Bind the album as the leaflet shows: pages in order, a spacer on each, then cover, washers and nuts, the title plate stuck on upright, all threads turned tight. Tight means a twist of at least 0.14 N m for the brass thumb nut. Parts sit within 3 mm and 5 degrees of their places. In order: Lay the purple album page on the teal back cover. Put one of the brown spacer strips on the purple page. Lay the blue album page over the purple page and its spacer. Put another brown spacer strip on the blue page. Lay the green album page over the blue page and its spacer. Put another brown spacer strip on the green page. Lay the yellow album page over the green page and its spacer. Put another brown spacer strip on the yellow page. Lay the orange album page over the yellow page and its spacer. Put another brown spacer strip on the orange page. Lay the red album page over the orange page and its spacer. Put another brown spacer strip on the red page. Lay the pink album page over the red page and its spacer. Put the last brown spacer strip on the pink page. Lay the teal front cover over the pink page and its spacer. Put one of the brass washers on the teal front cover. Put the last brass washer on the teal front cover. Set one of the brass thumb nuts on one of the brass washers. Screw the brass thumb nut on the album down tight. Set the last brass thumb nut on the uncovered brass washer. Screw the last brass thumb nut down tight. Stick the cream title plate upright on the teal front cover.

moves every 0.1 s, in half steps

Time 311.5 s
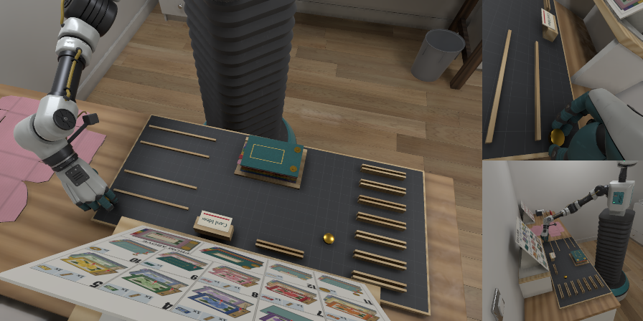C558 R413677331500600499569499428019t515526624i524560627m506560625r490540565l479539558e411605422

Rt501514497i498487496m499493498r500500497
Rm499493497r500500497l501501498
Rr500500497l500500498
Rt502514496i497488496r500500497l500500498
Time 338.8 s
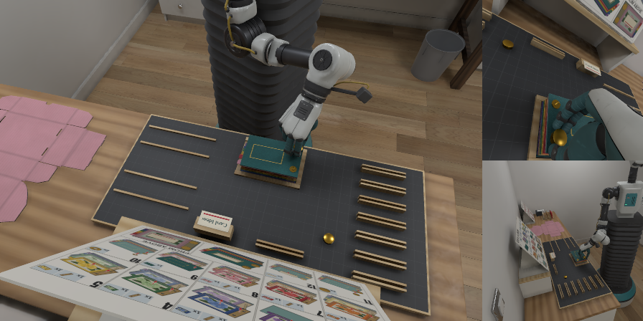C558 R535666360501600499438500421019t515527625i524560625m506562626r490542556l478542551e502640441

R500498504501390503500t501495499i500509500m500509500r500500502l500499501
R500498504501374503500t500496499m500507500r500500504l501497503
R502498505502372501500i500505500m500504500r500499503l501498505
R504498506500374500500t499500500r500498506
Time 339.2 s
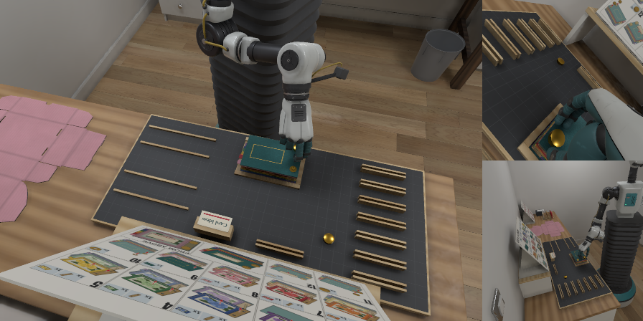C558 R535666360500600500512500401034t516521624i524569625m507571625r490542560l479539554e479639441

R504498506500376500500t499502500r500499505l500500502
R504498506502382501500r500499505l500500502
R504498506502388501500r500500502
R502498505503396499500r500500501l500500502
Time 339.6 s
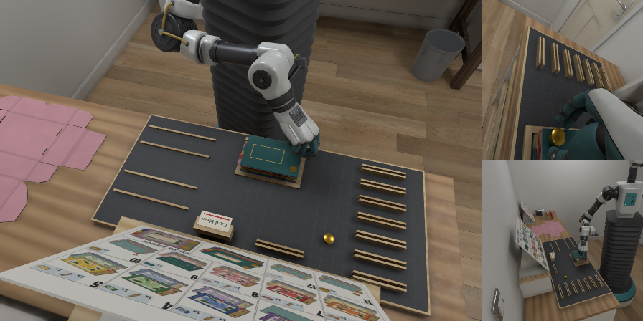C558 R535665361499600499573500431033t515523624i524570625m507571625r490540565l478539557e455624426

R500498504503400499500
R499498502503402499500l501500502
R500498500502402501500
R502498501500402500500t500504500i500496500m500495500
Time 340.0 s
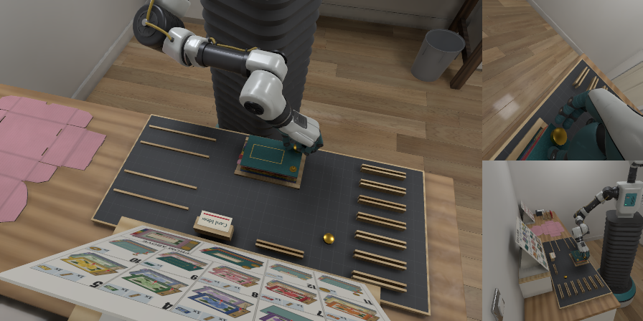C558 R535666361499600499600501498032t515523624i524570625m507571625r490540566l479539559e453614413

R501496503501394498500
R502496505503390499500t500504500i500496500m500494500
R502494505503420499500t500504500i500496500m500494500
R502494505503460499500i500496500m500494500
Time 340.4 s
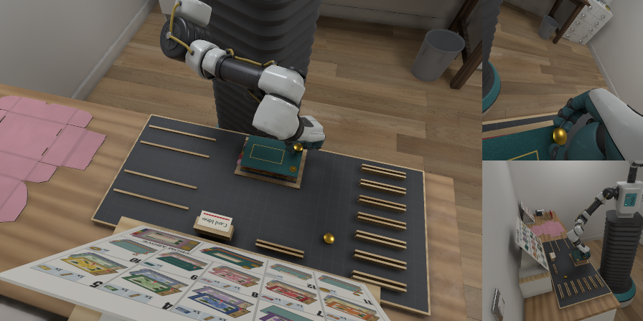C558 R535666361500600499584501555023t515527624i524566625m507565626r490540566l479539559e469618407

Rt500499500i500495500m500494500
Ri500495500m499500499
Ri500495500
Rt500502500i499500500m500497499
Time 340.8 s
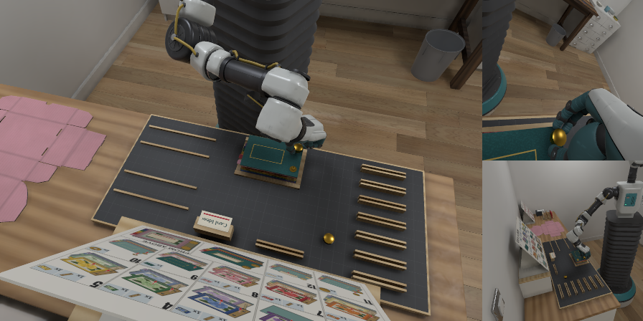C558 R535666361501600500578500563021t515526624i524560626m506563625r490540566l479539559e470618406

Rt500509498i499497498m500493498r500500499
Rt501514497i499495498m500491498r500500497l500500497
Rt501514497i499494498m499491497
R502498501500528500500i499494498r500500497l501500497
R502498501499570502500t501514496m500491496r500500497l501501498
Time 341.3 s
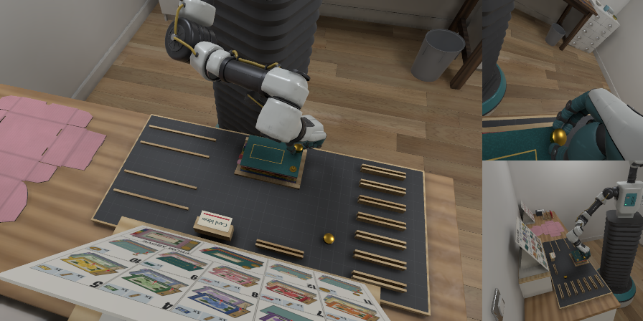C558 R535666361500600500581500559017t515528624i524560625m506561626r490540563l479539556e469618407

R500498500499600502500i499494498l501501498
R499496502500604500500t501516495i498493498m500491496r500500497l500500498
R501498503499600497500t501517494i498491497m499489495l500500498
R504496501498596499500t502517495r500501497l500500498
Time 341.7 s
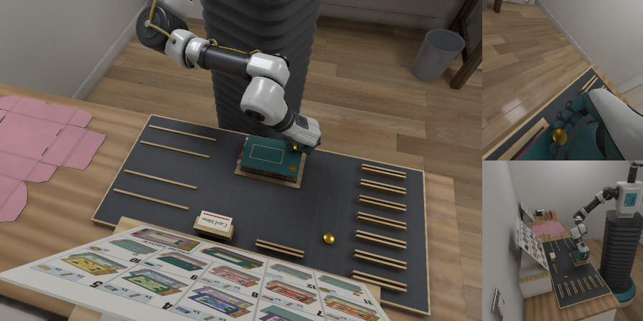C558 R535666361500600500600500497016t515529624i524560625m506561626r490540559l479540554e452614413

R504496500498596499500l500501498
R503496499498598499500r500501498
R503496499498602499500
R503496499499608502500
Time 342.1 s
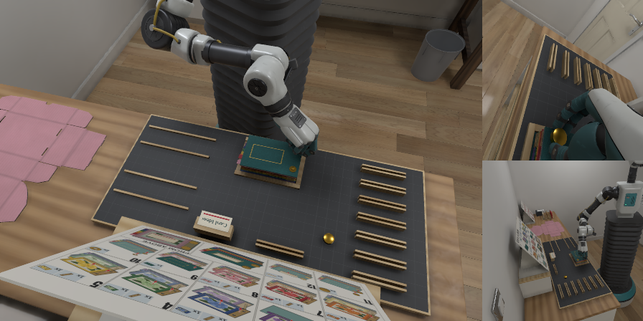C558 R535666361500600500578500437016t515529624i524559625m505560625r490541557l479541552e454624426

R503496499499616502500i498492498r500501499l500501499
R500496500499622502500
R500498500499626502500
R500498500499626502500r499502499
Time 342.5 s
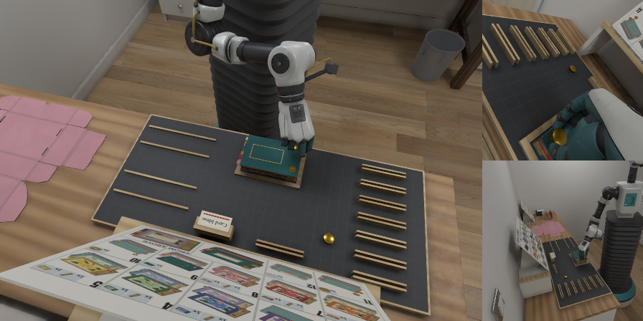C558 R535666360501600500520500402016t515529624i524559625m505560625r490542556l478542551e479639441

R500498500501626503500
R499496502501620503500t501514496i499495498m500493497r500501500
R501496503500582504500t500505499i500498499m500498499r500499500
R501496503500532504500t500499500i500501500m500501500
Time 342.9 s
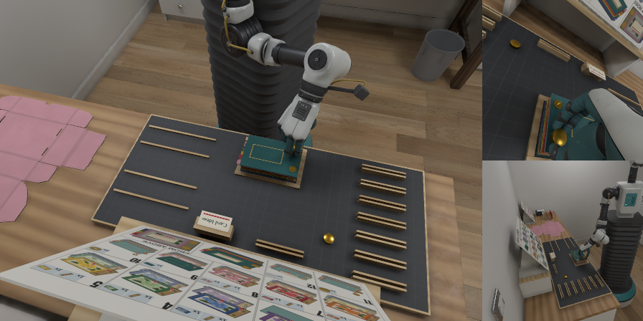C558 R535666360501600500441500419017t515527624i524559625m505560625r490543556l478542551e501640441

R502496501501462503500t501497500i500504500m500503500r500499500
R502496501500410500500t501496500i500506500m500505500
R501496503500380500500t501494500i500511500m500510500r500499504l500499504
R502496505500374500500i500508500m501508500l500499503
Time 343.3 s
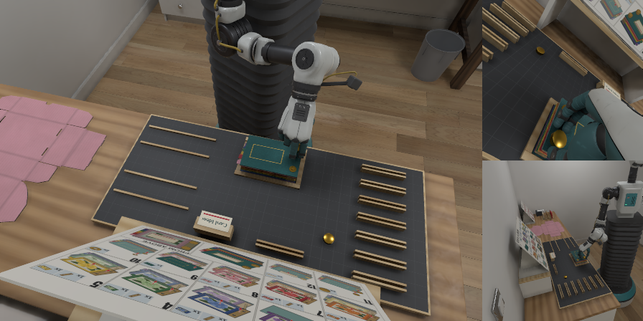C558 R535666360500600500471500404026t515523625i524564625m505564625r490542556l478542551e490641443

R504496506500374500500t500499500r500499507l501498505
R504498506501376498500t500503500l500500503
R504498506501378498500r500499504l500500503
R502496505501386498500r500500502l500500502
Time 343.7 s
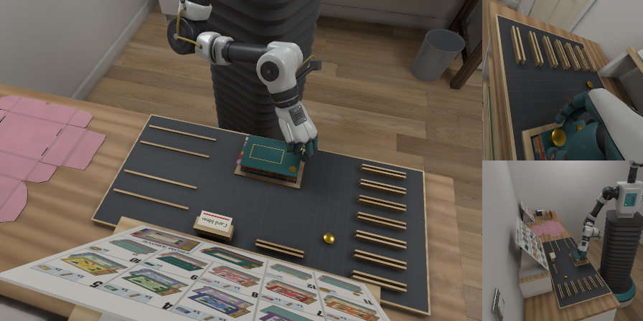C558 R535666360499600500551500414034t515522625i524570625m506571625r490540563l478540556e462631432

R502496505501392498500r500500502
R503496503503400499500l500500501
R503498503503404499500l500500501
R502498501500404500500
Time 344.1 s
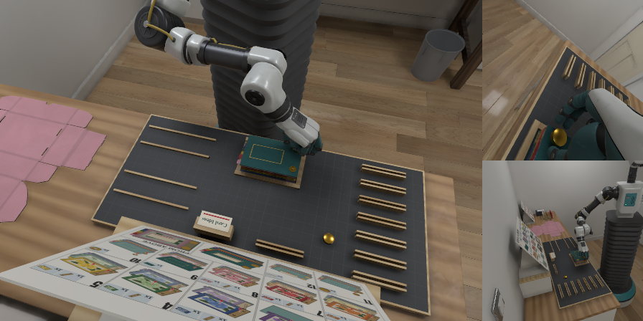C558 R536666361499600500597501475032t516523625i524570625m506571625r490540566l478540558e451616417

R499498502500404500500
R499496502503398499500t499505500i500496500m500495500l501499501
R501494503503390499500
R503494503503402499500t500505500i500496500m500495500
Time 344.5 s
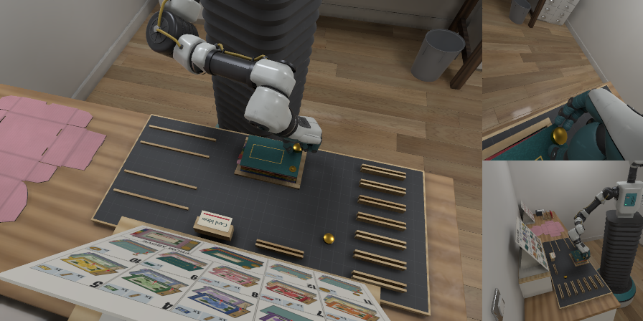C558 R535666361499600499595501532028t515526625i524568625m506568625r490540566l479539559e462616408

R504494506503442499500t500505500i500496500m500495500
R502496505t500500499i500496500m500495500
Rt500500499i500496500m500495500
R500496504500498500500i500496500m500495500
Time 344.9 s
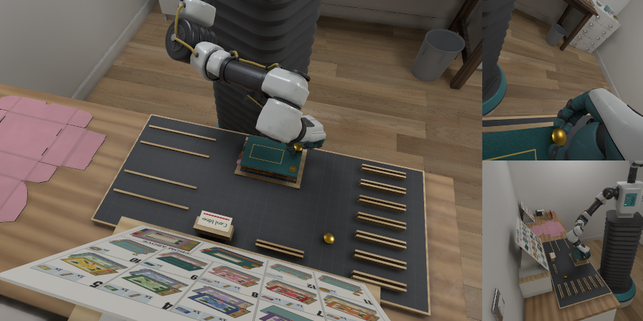C558 R535666361500600500578500562021t515527625i524563625m506562625r490540566l479539560e470618406

Rt500501500i500496500m500499500
Rt500501500i500496500m500500499
Ri500499500m500498499
Rt501509498i499498499m500494498r500500499l500500499
Rt501516496i499495498m499492497r500500497l500500497
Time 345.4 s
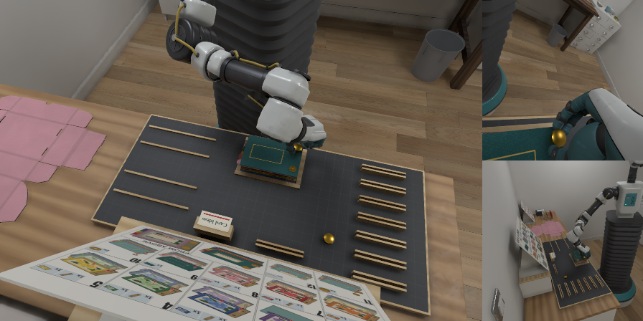C558 R535666362500600500578500563020t515525625i524560626m506561625r490540566l479539560e471618406

Rt502520494i499492497m499490496l501500497
Rr500500497
R502496501500524500500i498491497m500490496r500500497l501501497
R502498501499566502500
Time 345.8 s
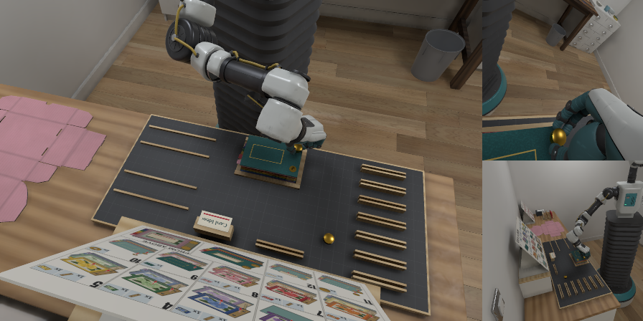C558 R535666361500600500580500560016t515528624i524560625m506559625r490540562l479539556e469618407

R500498500499598502500r500500497l500500498
R499496502498604499500r500500497l500500498
R499496502498600499500
R502496501499596497500
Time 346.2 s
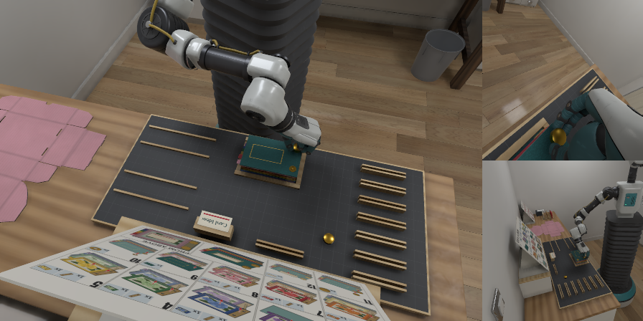C558 R535666361499600500600501499016t515528624i523560625m506559626r490540559l479540553e453614413

R502496501498596499500r500501498l500501499
R502496501498598499500
R502496501498602499500
R503496499500608500500r499501499l500501499
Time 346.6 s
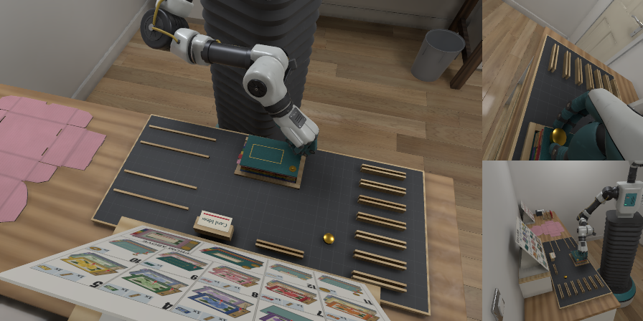C558 R535666361500600500579500439016t515528624i523560625m506559626r491541557l479541552e453623425

R503496499499616502500
R503496499499622502500
R502498501499626502500r500502499
R500496500499626502500
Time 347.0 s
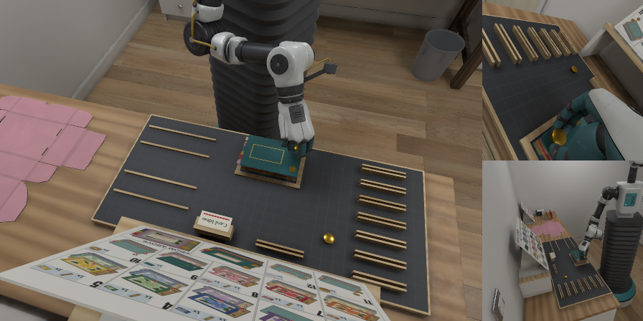C558 R535666360501600500512500401016t515528624i523560625m506559625r490542556l478542551e478639441

R500496500500626504500
R500496500500622504500t501515496i499493498m500493497
R502496501501586503500t500506499i500497499m500497499
R502496501499538502500t500499500i500501500m500501500r500499500
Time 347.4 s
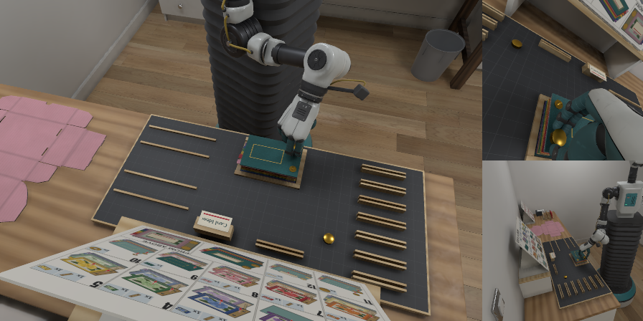C558 R535666360501600500441500419017t513527624i524559625m507559626r490543556l478542551e501640441

R502496501499470502500t501498500i500504500m500503500
R501496503499414502500t502496499i500506500m500505499
R501496503500382500500t502494499i500509500m500511499r500499502l500499501
R502496505500374500500t501495500i500507500m500509500r500499506l501498505
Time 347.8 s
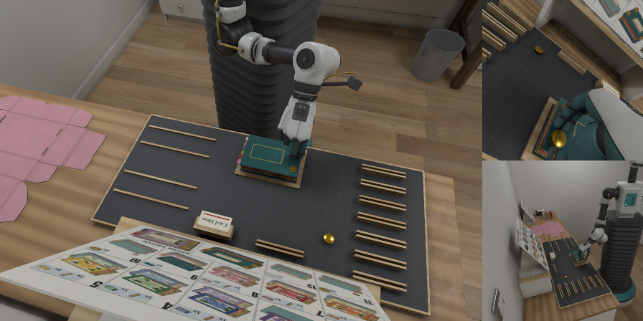C558 R535666360500600500479500402028t515522624i524565625m507566625r490542556l478541551e490641443

R502496505500374500500t500500501m500505500r500499505l500499504
R504498506500374500500t500503500l500499503
R504498506500378500500t500503500r500500502l500500502
R504498506501384498500t500502500r500500502
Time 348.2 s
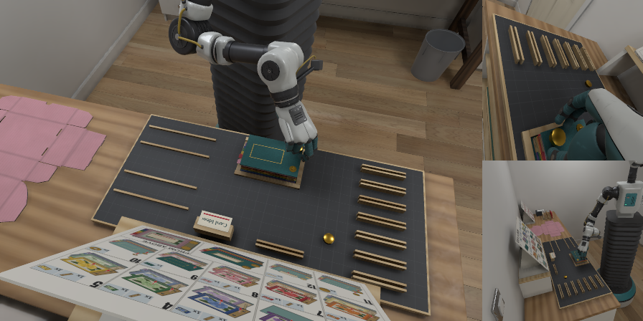C558 R535666361499600499558500418033t515522624i524570625m507571625r490541562l478540556e462631433

R502496505503392499500r500500502l501500502
R501496503503398499500r500500502
R501496503501402498500r500500502l500500502
R502498501501404498500r500500502
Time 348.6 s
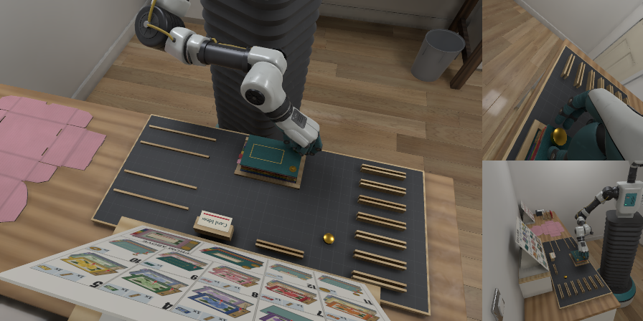C558 R535666361499600500596500474032t515523624i524570625m507571625r490541564l479539558e451616417

R500498500502404501500
R502496501502400501500t500504500i500496500m500496500r500499501l501499501
R501496503503390499500
R502494505503400499500t500504500i500496500m500496500
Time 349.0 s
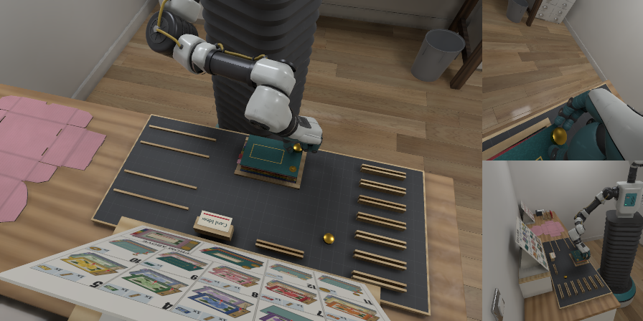C558 R535666361499600499592501538026t515526624i524567625m507568625r490540566l479539560e462616409

R502494505503436499500t500504500i500496500m500496500
Rt500501500i500496500m500496500
Rt500499500i500496500m500496500
Ri500496500m500496500
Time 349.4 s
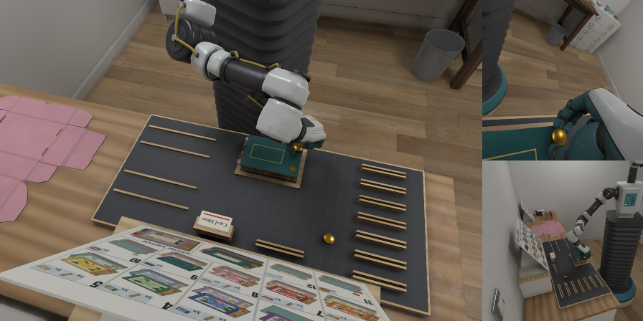C558 R535666361500600500578500563021t515526625i524562625m507563625r490540566l479539560e471618406

R501496503500500500500i500496500m500495500
Ri500495500m500501500
Rt500506499i500499499m500499499
R500498500500516500500t501513497i499497498m499496498r500501498l500501498
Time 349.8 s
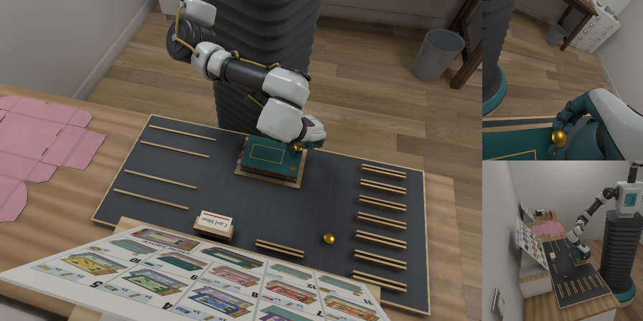C558 R536666361500600500578500562020t515526624i524560625m507562625r490540566l479539560e471618406

R500498500499556502500t501516496i499495498m499493498r500500497l500500497
R500498500499592502500t501513497r500500497l501500497
R499498502498606499500i498493498r500500497l501500497
R501498503498602499500t501513497i498492498m500493497r500500497
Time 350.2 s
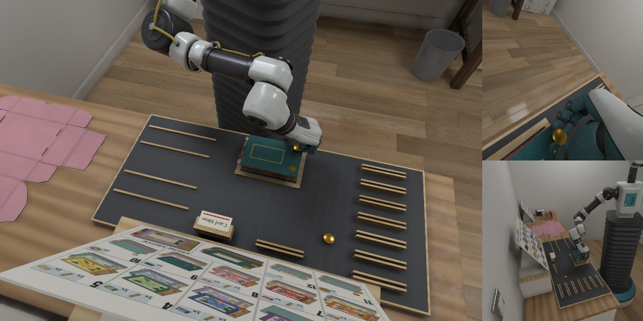C558 R535666361499600500600501510017t515529624i524560625m506562625r490540562l479539556e457615410

R502498501498598499500t501515496i498491497m500491496r500500497l500500498
R503498499501596498500t501517495i498490497m500490496r500500497l500500498
R503498499499596497500m500491496l500500498
R502496501498600499500r500501498l500501498
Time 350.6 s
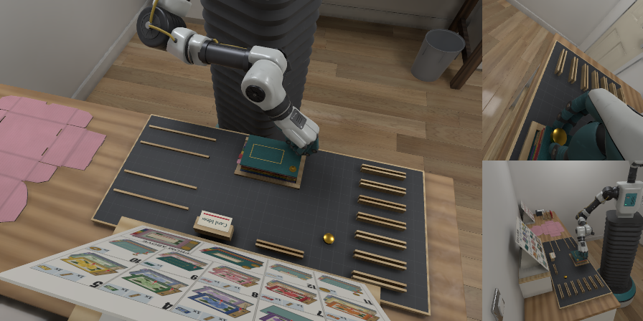C558 R536666361501600500586500449017t515528624i523559625m506561625r491540559l479539553e451619421

R502496501499606502500r499501498
R501496498499614502500
R501498498499620502500
R500498500499624502500r500501499l500501499
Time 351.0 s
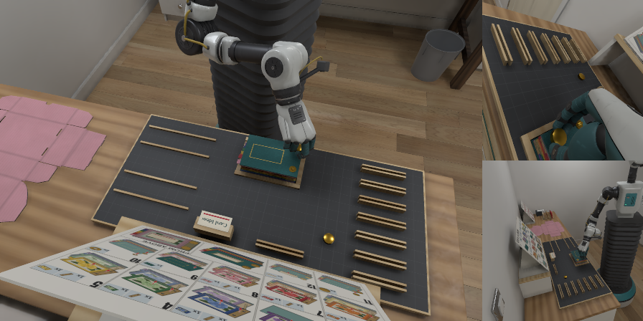C558 R535666360501600500527500404017t515528624i523559625m506561625r490541557l479540552e469636438

R500498500501624503500
R500498500501626503500
R500498500501626503500t501516495i499492497m499493497r500501499
R499496502501594503500t501507498i500497499m500497499
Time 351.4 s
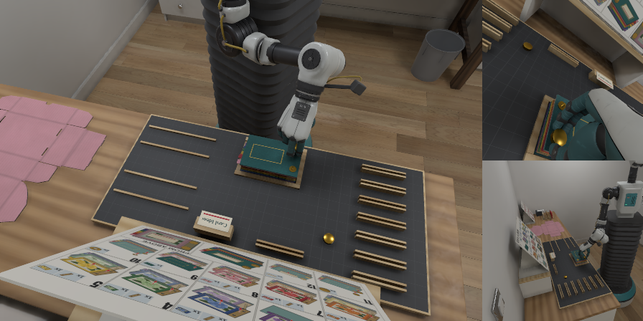C558 R535666360501600500448500415017t514528624i523559625m506560625r490542556l478541551e497641443

R501496503501550503500t501500500i500501500m500501500r500499500
R501496503501482503500t501498500i500503500m500503500r500499501
R502496501499422502500t501497500i500505500m500505500
R501496503500384500500t501494500i500510500m500509500r500500503l500499501
